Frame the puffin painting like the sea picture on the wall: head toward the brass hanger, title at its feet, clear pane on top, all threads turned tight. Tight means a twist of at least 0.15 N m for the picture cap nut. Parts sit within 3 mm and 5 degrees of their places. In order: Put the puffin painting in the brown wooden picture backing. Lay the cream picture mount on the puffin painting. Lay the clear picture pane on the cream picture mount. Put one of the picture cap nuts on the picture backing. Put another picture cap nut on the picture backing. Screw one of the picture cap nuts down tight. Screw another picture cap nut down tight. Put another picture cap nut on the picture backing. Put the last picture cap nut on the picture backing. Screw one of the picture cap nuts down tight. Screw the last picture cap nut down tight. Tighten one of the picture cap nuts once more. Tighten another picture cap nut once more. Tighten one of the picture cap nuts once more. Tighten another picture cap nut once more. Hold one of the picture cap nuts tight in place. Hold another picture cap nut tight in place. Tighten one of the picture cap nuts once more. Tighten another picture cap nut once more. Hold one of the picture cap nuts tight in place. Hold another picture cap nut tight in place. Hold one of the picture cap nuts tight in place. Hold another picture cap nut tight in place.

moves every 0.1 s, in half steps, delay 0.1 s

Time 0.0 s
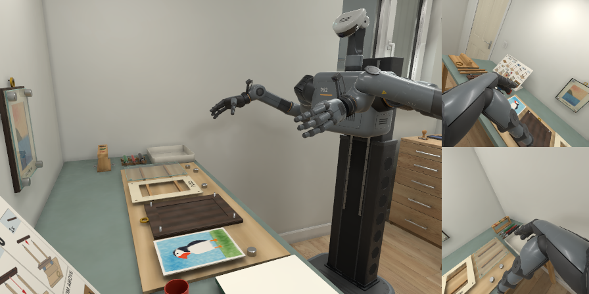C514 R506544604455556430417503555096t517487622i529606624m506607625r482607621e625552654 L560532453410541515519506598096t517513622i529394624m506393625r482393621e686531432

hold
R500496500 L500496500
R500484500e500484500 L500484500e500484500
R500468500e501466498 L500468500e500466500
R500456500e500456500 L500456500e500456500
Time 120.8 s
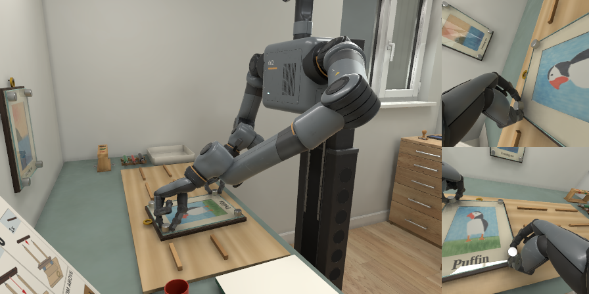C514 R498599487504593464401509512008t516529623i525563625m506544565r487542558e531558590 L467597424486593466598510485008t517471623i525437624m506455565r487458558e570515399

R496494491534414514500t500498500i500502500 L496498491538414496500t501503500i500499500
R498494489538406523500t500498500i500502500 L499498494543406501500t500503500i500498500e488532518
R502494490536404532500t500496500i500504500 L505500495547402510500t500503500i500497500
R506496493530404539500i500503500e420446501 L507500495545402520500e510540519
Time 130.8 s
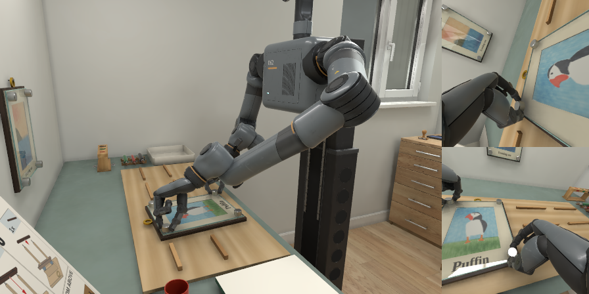C514 R499599487502592461403510520007t516530623i525563625m506545564r487542557e533559590 L467597424482592465596510476008t517471623i525438625m506455564r487458557e570514399

R500502500500502500500
hold
R500500500500496500500t502507498i499493498r500501500 L500502498502496498500t501492498i500508497r500499500
R498500498506480499500t501503499i500498499r500501500 L498502498507480497500t500497499i500503499r500499500
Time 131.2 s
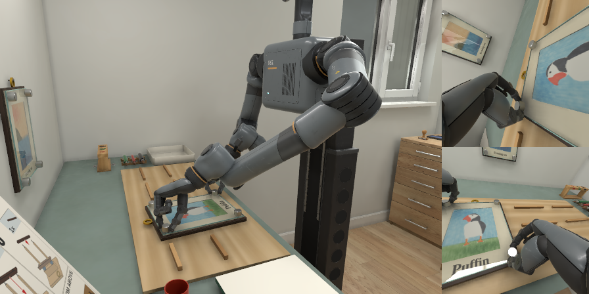C514 R499599487501592460403510521007t516530623i525563625m506545563r487542556e534559589 L467597424481592465596510474008t517471623i525438625m506455563r487458557e571514399

R497498497516460501500t500499500i500501500r500499500 L497500497513458495500t500501500i500499500r500501500
R495496495527434508500t500499500i500501500r500499500e426474512 L497498495526434493500t500501500r500501500
R494494490534414514500t500498500i500501500 L497498493538416496500t501502500i500498500e481520514
R496494489536406522500t500497500i500502500 L499498494545406502500t501503500i500498500
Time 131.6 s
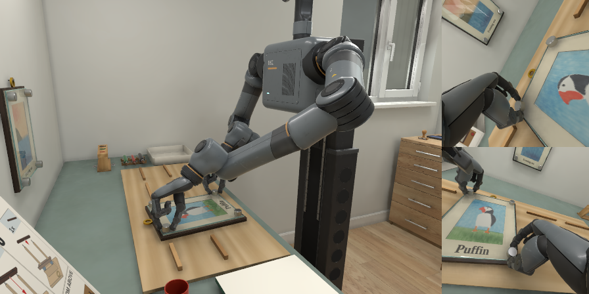C514 R498599487509597477401506484010t516528623i525565625m506545563r487542556e525556592 L467597424496597475599507513011t516473623i525436625m506455563r487458557e568516400

R500494490534404532500t500496500i501503500 L504498493545404510500t501504500i500497500
R506496493530404539500e420446501 L507500495543404518500e511540517
R509496496524404542500t501503500i500498500m500499512r500498510e427442507 L509500498540404525500t500497500i500503500m500501512r500502510
R506498499513406544500t501505500i500496500e443442518 L508502500532406532500t500495500
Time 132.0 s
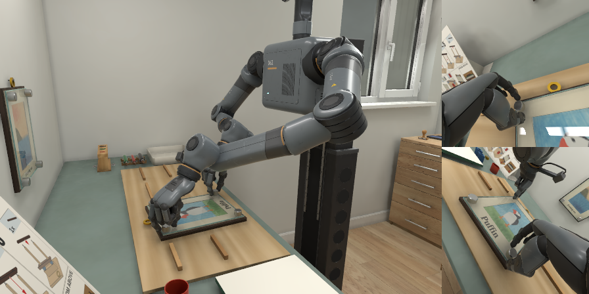C514 R498598486490599504437497422015t516524623i525567625m506545563r487542557e506546592 L468597423493599509564497577016t517477623i525433625m506455563r487458557e568524404

R506500501506410540500t500505500 L508504502523410534500i500505500
R505502503499426531500t500504500i500496500 L505502505514426528500t500496500i500501500
R503500503496450520500t500502499i500497499 L503502505506450518500t500499500i500503499
R502500500498492502500t501506499i500493498m500500498r500501498 L500500500501492504500t500495499i499507498m500500498r500499498e498500502
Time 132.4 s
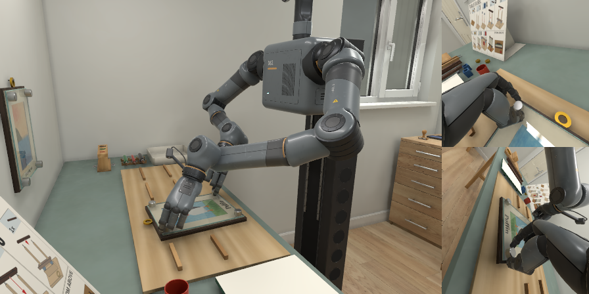C514 R498598486463593494495491401009t517529624i525564625m506544575r487540566e496534596 L468598424465593513509490599009t517472623i525436625m506456575r487460566e571535410

R498500498501532486500t501510497i499489496m500500497r500500497e509518488 L498500498496532489500t501491498i499512496m500500497r500500497
R497500495500564471500 L495498497487564477500t501490497
R495500497496584462500t501510497i499488496m500500497r500500497 L492498498478586469500t501489497i499512496m500500497r500500497
R493502503489594457500t503511497i499490497m500500497r500500497e552558479 L494500501470594467500m500500497r500500497e482446471
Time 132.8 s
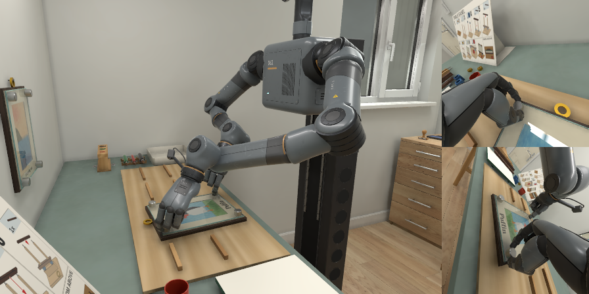C514 R498598485476597502464493407007t515529623i525562624m506544572r487540563e498537595 L468598423479597514538494592007t517471623i525438624m506456572r487460564e571532408

R493502505483598455500m500500497 L493500503463596472500m500500497r500500497
R494504507474598460500m500500497r500500497 L495500505456596478500m500500497r500500497
R498504508466596466500e584550500 L497500505454596486500e494460482
R502504509462596475500m500500497r500501497e588544499 L501502504454596494500m500500497r500499497
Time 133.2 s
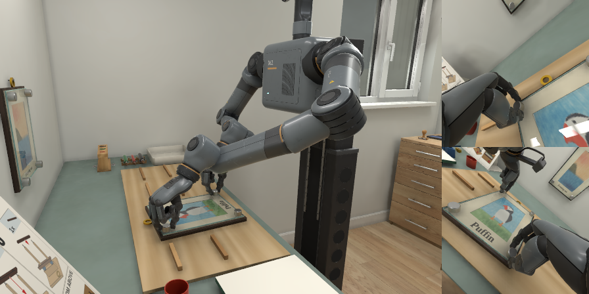C514 R498599486507599491410503456007t515530623i525562624m506544568r487540560e512550592 L467597424501599489590504544007t516471623i525439624m506456568r487460560e567521403

R504504509463592482500e593540494 L503502505459592501500
R505504507472574490500t504510498m500500497e580532489 L503504503470574506500i499510497m500500497
R503502503482550496500t503508499i499492498r500501499 L504504499482550506500t501492498i499508498r500499499
R502500500498510502500t501503499i500497499m500500501r500500501 L501502496498510502500t501497499i500503499m500500501r500500501
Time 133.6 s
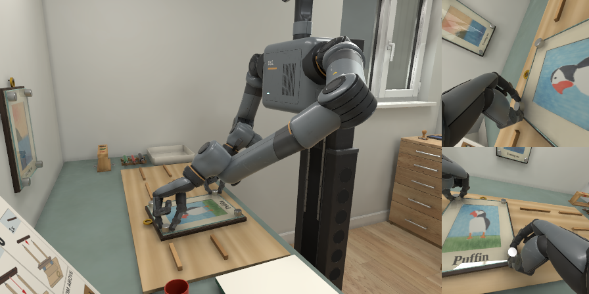C514 R498599487505593463401510513007t516530623i525562624m506544565r487541557e530558591 L467597424485593466598510483008t517471623i525439625m506456565r487459557e569515399

R497498497511470505500t499500500i500501500 L497500495511470496500t500501500i500500499
R495496495525436507500t499499500i500501500r500499501e430472513 L495498493526436493500t500502500i500499500
R496494491536414514500t499498500i500502500 L497498493538414496500t500502500i500499500
R498494491538406523500t500498500i500502500 L501498494545406502500t500502500i500498500e486528517
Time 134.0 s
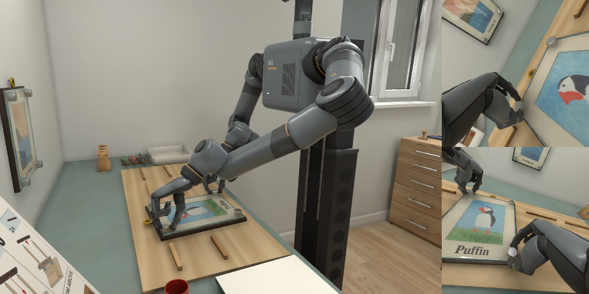C514 R498599487509597477401506485010t515528623i525565625m506544567r487541558e525556592 L467597423496597475599507513011t516474623i525437625m506456567r487459558e568516400

R500494490536404530500t500497500 L503498495545404508500t500503500i500497500
R504496493531404537500t501498500i500502500m500500502r500500501e418446502 L505500495543404518500t500502500
R507498495522404542500t502503500i500498500m500499508r500500508e428442509 L509502498539404527500t500497500i500502500m500500508r500501508
R508500500513404544500t502505500i500496500r500500508 L510502500532404532500t501495500i500504500
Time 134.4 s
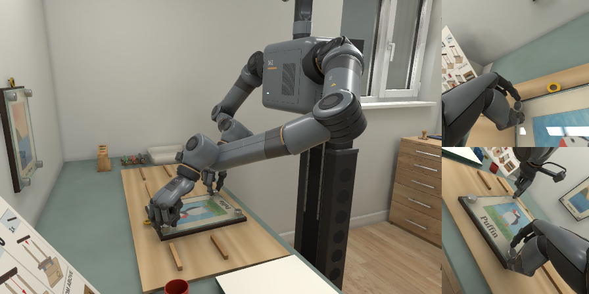C514 R498598486494600503430498429013t515526623i525566625m506544567r487541558e506546591 L468597423497600505571499571014t516476623i525434625m506456567r487459558e568524404

R508500502506408540500 L510502502523410534500t500495500e514552530
R505500503499426531500t501500500i500501500 L505502503514428528500t500496500i500499500m500500502e504542528
R503500503496452518500t500504499i500496499 L503502505508452518500t500499500i500502499
R502500500498492502500t500508498i499491497m500500497r500500497 L500502502501492504500t501495499i499507498m500500499r500500499
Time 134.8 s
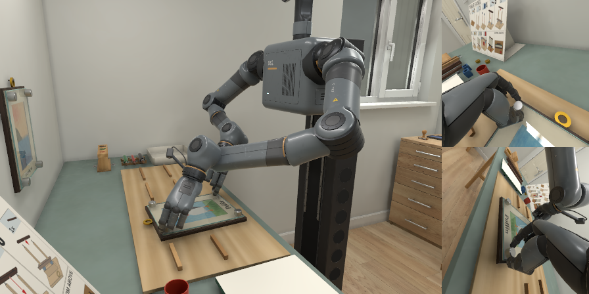C514 R498598486464593496490491401009t517529623i525565625m506543574r487541566e496534596 L468597423467593513514491599009t516472623i525436625m506456574r487460566e571534410

R498500498501530488500t500509498i499490497 L497500497494532489500t502492498i499512497m500500497r500500497
R497500497500564471500t501508498i499490497m500500497r500500497e526540477 L495498497487564475500t501490497e492456472
R494500499498586461500m500500497r500500497 L492498498478584469500t501489497i499511497m500500497r500500497
R492502500491594457500t503509498m500500497r500500497 L492500500470594469500m500500497r500500497
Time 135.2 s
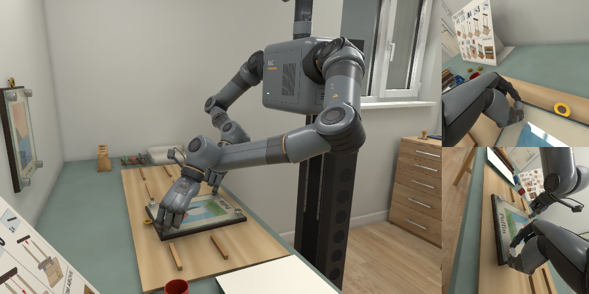C514 R498598486476597502464493407007t516530623i525563624m506543571r487541563e498537595 L468598423480597514538494592007t517471623i525438625m506456572r487460564e570531408

R493504505481596457500t503511497i499490497m500500497r500500497e562556487 L493500503463596472500m500500497e480450477
R494504507472598461500m500500497r500500497 L495500505456596478500m500500497r500500497
R498504510466598466500m500500497 L497502505454596486500
R500504510465596474500m500500497r500501498e592546500 L499502506456594495500m500500497r500499497
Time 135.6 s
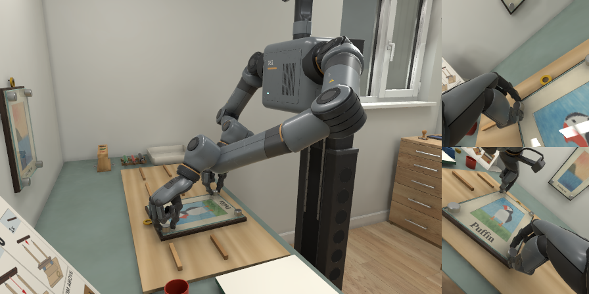C514 R498599486507599491410502456006t516530623i525563624m506543567r487541559e512549592 L467597424501599489590504544007t516471623i525439625m506456568r487460560e567521403

R502506509465590482500e590538493 L501502504459592501500
R505504507471572492500e576530488 L503502503470574506500
R503502503482550498500t502508498i499493498m500501499r500501499 L504504501482550506500t501492498i500507498m500500498
R500500500498508500500t501503499i500497499m500501500r500500499 L500502498498508502500t500497499i500503499m500499500
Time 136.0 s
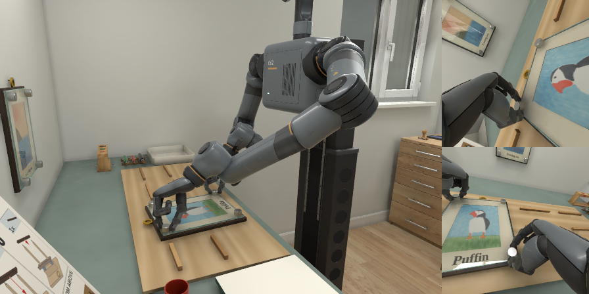C514 R499599487504593463401510514006t516530623i525563624m506543565r487542558e531558591 L467597424485593466598510483008t517471623i525438625m506456566r487459558e569515399

R497498497512468503500t500499500i500501500m500500501r500499500 L497500497513468497500t500501500i500499500m500500501r500500501e487502505
R495496495525436507500i500501500r500499501 L495498495526436493500t500502500i500499500
R495494493534414514500t500498500i500502500e406462508 L495498493536416494500t500502500i500498500
R498494491538406523500t500498500i500502500 L501498494545406502500t500502500i500498500
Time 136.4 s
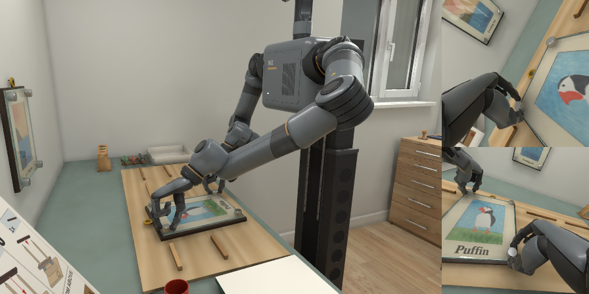C514 R498599487509597477401506485009t516528623i525565625m506544566r487541558e526556591 L467597423496597475599507513011t516474623i525437625m506456566r487459559e568516400

R502494490536404530500t500497500i500502500 L503498495547402510500t500503500i500496500e501536516
R506496491529404537500m500500501r500500501 L507500495545402518500i500497500
R507498495522404542500t501502500i500498500m500500509r500499509e428442509 L509502498540402525500t501497500i500503500m500500509r500501508
R506500499513404544500t501504500i500496500m500500509 L510502500532404532500t501495500
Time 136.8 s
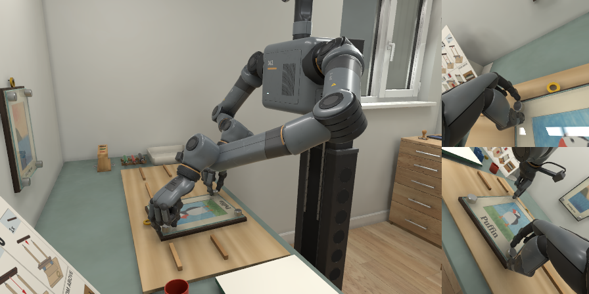C514 R498598486494600503430498429013t516526623i525567625m506544566r487541558e507546592 L467597423496600506571498571015t516476623i525433625m506456566r487459559e568523404

R506500501505408542500 L508502502523410534500t501495500i500505500e514550530
R507500504499426531500t501503500i500498500 L505502503514428528500t500496500i500501500m500500502e504540529
R505500503498450518500t501501500 L503500505506452518500t500499500i500503499
R502502500500492502500t500504499i499493498m500500498r500500498 L502500502499492504500t500495499i499507498m500500498r500500499
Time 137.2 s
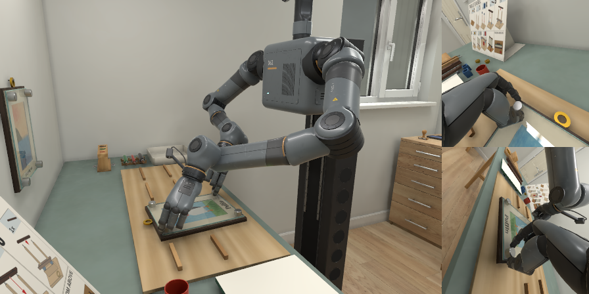C514 R498598486464593495490491401009t517529623i525565625m506544575r487540567e496534596 L468597423467593514514490599009t517472623i525436625m506456575r487460566e571534410

R498502498501532486500t500509498i499489497m500500497r500500497 L498500498494532489500t501492498i499512496m500500497r500500497
R497500497500564471500t501509497i499488496m500500497e527542479 L495500497487564475500t501490497i499513496m500500497e494458470
R494500499496584462500t502510498m500500497r500500497 L492498498480584469500t501489497m500500497r500500497
R493502503489594457500t503511498i499489497m500500497r500500497e552558479 L492500500470594467500m500500497r500500497
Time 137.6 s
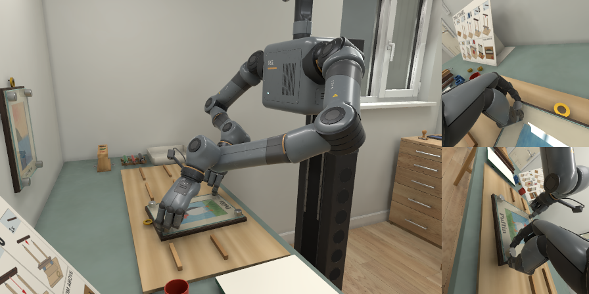C514 R498598485476597502464493407007t516530623i525563624m506544572r487540564e498537595 L468598423479597514538494592007t516471623i525438625m506456572r487460564e570531408

R493504505481596457500t503511497i499490497m500500497r500500497 L493500503462596469500m500500497r500500497
R494504507474598461500m500500497r500500497 L495500505456596478500m500500497r500500497e484454480
R498504510468598467500 L497502505456598486500
R500504510463596473500m500500497r500501497e592544500 L499502506456596495500m500500497r500499497
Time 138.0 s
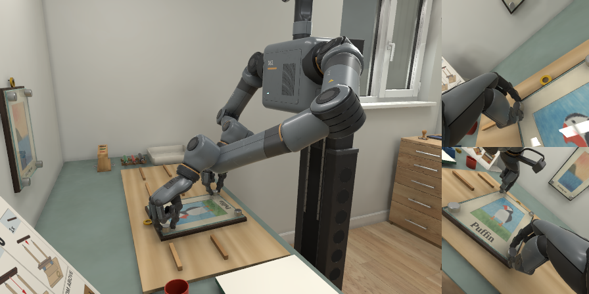C514 R498599486507599491410502456006t516530623i525563625m506544568r487540560e512550592 L467597424501599489590504544007t516471623i525439625m506456568r487460560e566521403

R502504509463592482500e591536495 L503502505458592503500
R505504507471574492500m500500497r500501498e576528488 L503502503468574505500m500500497
R505504505480552498500 L502502500480552506500r500499499
R502502502490528500500 L500502498491530504500
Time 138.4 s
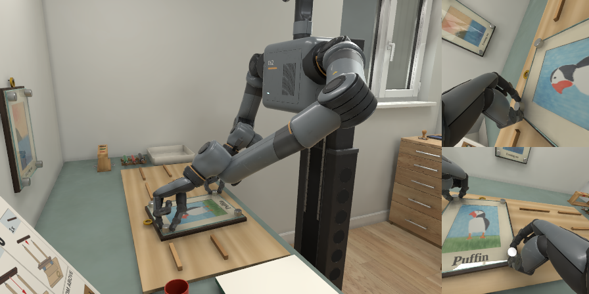C514 R499599487504593463402510514007t516530623i525563625m506544565r487541558e531558591 L467597424485593465598509483008t516472623i525439625m506456565r487459558e569514399

R500502500498508500500t503511498m500501499r500501499 L500502498i499510497m500499499r500499499
hold
Rt503510498i499491497r500501499
R500500500502496500500t503508498i499493498 L498502498502496498500t501491498i499507498
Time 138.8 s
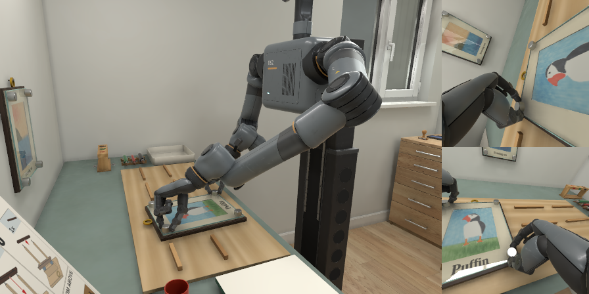C514 R499599487501592460403510522007t516530623i525563625m506545563r486542557e535559589 L467597424480591465596510474008t516472623i525439625m506455564r486458557e571514398

R498500500508480502500t501503499i500497499 L498502498507480497500t501497499i500503499
R497498497514460501500t500499500i500501500r500499501 L497500495513458495500t500501500i500499500
R495496495525436506500i500501500e428474513 L495498493526434493500t500502500i500499500e479514512
R496494491534414514500t499498500i500502500 L495498495538416496500t500502500i500499500
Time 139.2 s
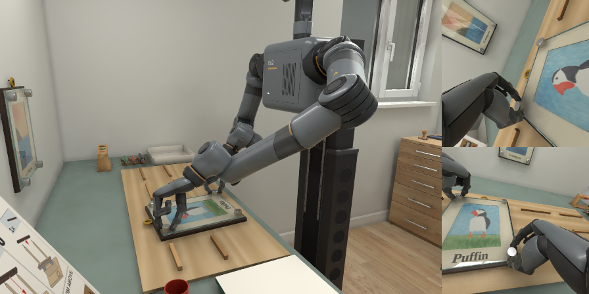C514 R498599487506594466401509507009t517529623i525564625m506545563r486542556e531558591 L467597424488594467599509490009t516472623i525438625m506455564r486458557e569515399

R496494489538406525500t499497500i500502500 L499498496545406502500t500502500i500498500e488528516
R500494490536404532500t499496500i500503500 L505498495545404508500t500504500i500496500
R506496493531404537500t500497500i500502500m500499501r500500501e420446503 L507498495543404518500m500500501r500500501
R507498495522404542500t501504500i500497500m500499512r500499510e428442509 L507502497539404527500t501496500i500503500m500501511r500502510
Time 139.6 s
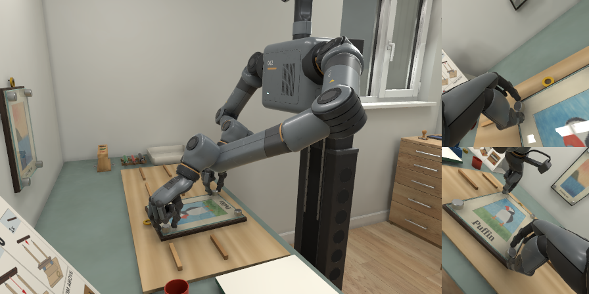C514 R497598486498600501423499436014t516526623i525567625m506545563r487542557e511549592 L467597423499600502577500564015t516476623i525434625m506455564r486458557e567521403

R507498497513404544500t501506500 L508502500532406532500
R508500502506410540500i500496500r500499507 L510502502523410534500t501494500i500505500e514550530
R507500504499426531500t501500500i500499500 L507502504514426528500t500496500i500501500e504540529
R505500503496450518500t501504499i500495499m500500499r500500499 L503502505506452518500t501500500i500503499
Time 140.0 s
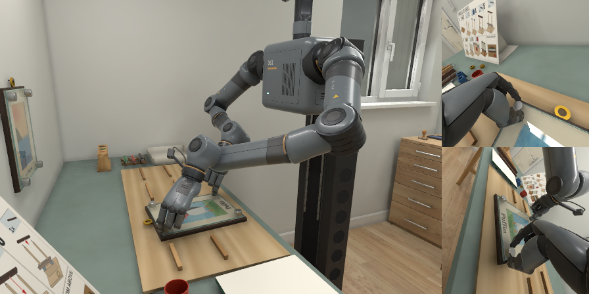C514 R498598486466594498484492402009t516529624i525565625m506544575r487540567e497537595 L468597423469594514519491598009t517472623i525436625m506456574r487460566e571532408

R502500500498492502500t501508498i499491497m500500497r500500497 L500500502501492504500t501496499i500507498m500500499r500500499
R498500498501532486500t501511497i499488496 L496498499496532489500t501492498i499512496m500500497r500500497
R497500497500564471500t501509497m500500497r500500497e526544477 L495498497487564475500t501491498
R494502499498584463500t502510497i499489497m500500497r500500497 L492500498478586469500t501491498m500500497r500500497e487448466
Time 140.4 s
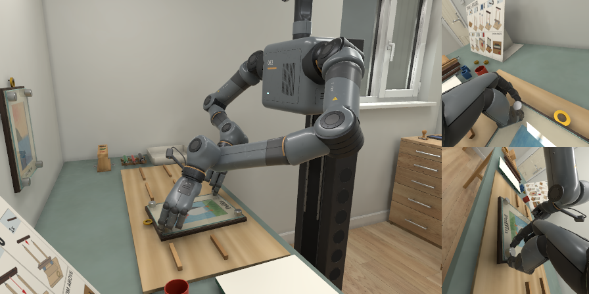C514 R498598486468595498480492402006t516531623i525564624m506544572r487540564e497535596 L468598423471595515522492597008t517471623i525438625m506456573r487460565e571533409

R494502501491594457500m500500497r500500497 L491500502470594469500t501490498i499511497m500500497r500500497e482444471
R493504505481598457500m500500497r500500497 L493500505463596472500t501489497m500500497e480450479
R494504507472598459500m500500497r500500497 L495500505456596476500m500500497r500500497
R498504510466596466500e584550500 L497502505454596486500m500500497
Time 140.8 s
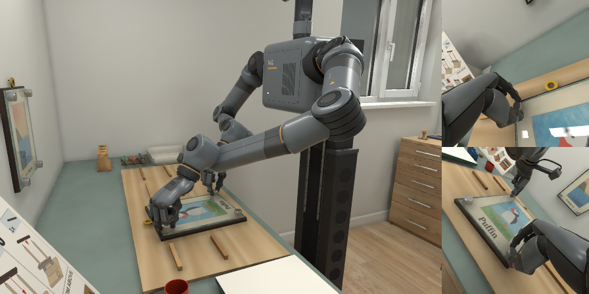C514 R498598486501600498420500440006t515531623i525563624m506544569r487540560e508547592 L467597424500600498580501560007t516471623i525439625m506456569r487460561e567522403

R500504510465596474500m500500497r500501498e590546499 L499502506456596496500i499511496m500500497r500499497
R502506509465592482500e596540492 L503502505459592501500
R505504507471574492500e580530489 L503502503470574506500m500500497r500499498
R503504505480550498500t502508498i499492497m500500499r500501499 L502502500482548506500t501491498i499507498m500500498
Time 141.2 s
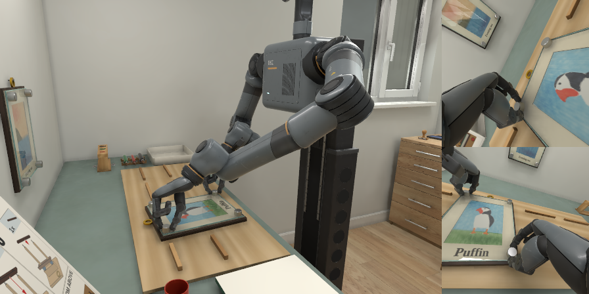C514 R498599487507594467401509504006t516531623i525563625m506544565r487541558e527557591 L467597424489594468599509492008t516472623i525439625m506456566r487459558e568515400

R500502502498510500500t501503499i500497499r500500499 L498502498498508502500t501497499i500503499m500500501r500500501
R496498499514468503500t500499500i500501500m500500501r500499501 L497500495511468496500t500501500i500499500
R493496494525434507500i500501500r500499501e428474513 L495498493526436493500t500502500e481512510
R494494490534414514500t500498500i500502500e406462510 L495498493538414496500t500502500i500499500
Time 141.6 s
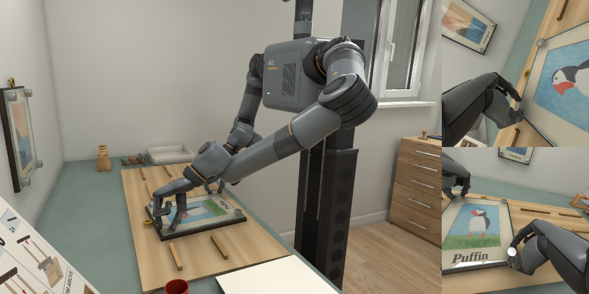C514 R498599487507595469400508501008t516529623i525565625m506544565r487541558e531558591 L467597424491595469600509496010t516473623i525437625m506456566r487459559e569515399

R498494489538406525500t500498500i500502500e403456503 L499498494545406502500t500502500i500498500
R502494490536402532500t500497500i500503500e408450498 L503498495547404510500t500504500i500496500
R506496493531402537500t500498500e420448503 L505498495543404518500t500503500
R507496495524402542500t501502500i500498500m500500509r500500508e430444509 L509502496540404525500t501496500i500503500m500500509r500501508
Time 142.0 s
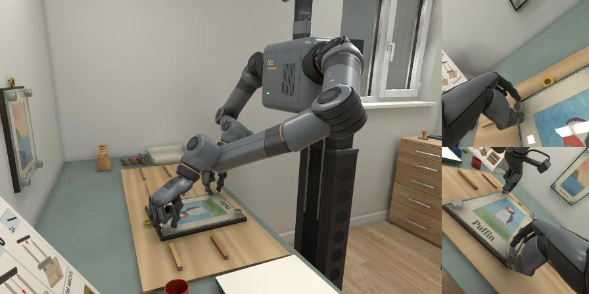C514 R497598486498600500423499436013t516526623i525567625m506544566r487541558e511549592 L467597423498600502577500564014t516476623i525435625m506456566r487458559e567521402

R509498498513404544500t501504500i499496500 L510502500532404532500t501494500
R508500500506408540500r500500507 L507502504523410534500i500505500e512552531
R505502503499426531500t501503500i500496500 L505502505514428528500t500496500i500500499m500500502e504542529
R503500503496450520500t501501500i500498500 L505502505506452518500t500499500i500503499
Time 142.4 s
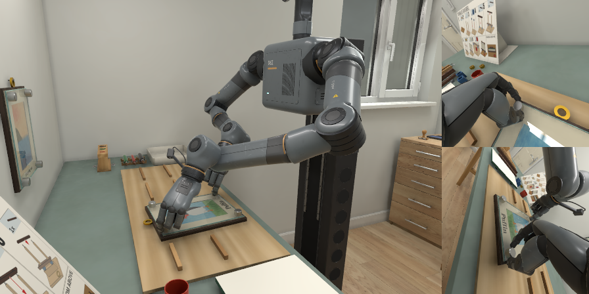C514 R498598486466594498484492402009t516529623i525565625m506544575r487540566e498537595 L468597423469594514519491598009t517472623i525436625m506456575r487460566e571531408

R502500500500490502500t501505499i500494498m500500498r500500498 L502500500499492504500t501496499i500508498m500500498r500500499
R500500498501530486500t500509498i499489497m500500497r500500497 L497500497494532489500t501492498i499513497m500500497r500500497
R498500498500564473500t501509497i499489496e525542479 L495498497487564475500t501490497i499513496m500500497e494458472
R494502499498586463500t502511497i499489496m500500497r500500497 L494498499480584469500t501488497i499512496m500500497r500500497
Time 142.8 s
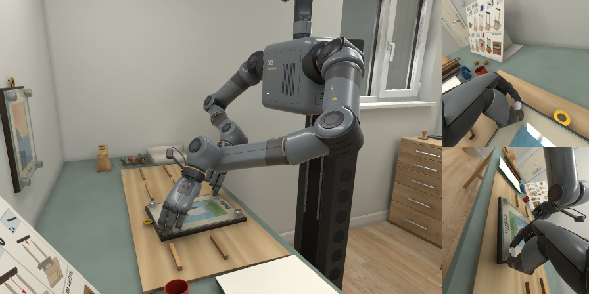C514 R498598485468595498480491402007t516530623i525564625m506544573r487540565e497535596 L468598423472595514523492597007t517471623i525438625m506456573r487459565e571533409

R491502502489594457500i499489497m500500497r500500497 L491500502470594467500t501490498i499510497m500500497r500500497
R492502507481596455500m500500497r500500497e564556487 L493502505462596469500t501488497i499511496m500500497r500500497e478450477
R496504507474596460500m500500497r500500497e571550495 L495502505458596478500m500500497r500500497
R498504510468596467500e584548498 L497502505456596486500m500500497r500500497
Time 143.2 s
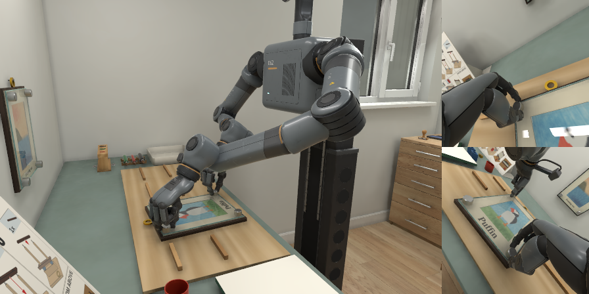C514 R498598486502600498420500440006t515530623i525563625m506544569r487540561e508547592 L467597424500600498580501560007t516471623i525439625m506456569r487459561e567523404

R500504510465596474500m500500497r500501497e595546498 L499500504456596495500t502489497m500500497
R504506509463592482500e596542492 L501502504458592503500i499510497m500500497r500499498
R505506507471574492500t503510497m500500497r500501498e580530489 L503502503470574508500
R503502503482550498500t503508498i500492497 L502502500482550506500t502491498i500507498
